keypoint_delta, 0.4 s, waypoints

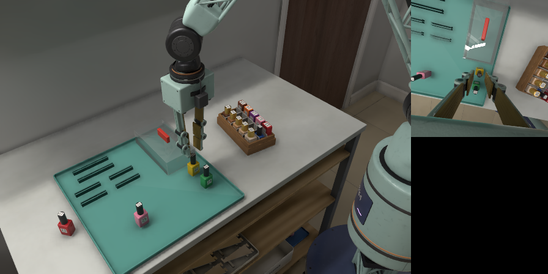R -55 708 807, 0 100 0, 74 0 68, 36. Base. Camera 827, -1 64 77, 100 2 0

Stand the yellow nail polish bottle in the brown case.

R501528500499500500498500500 B500500500
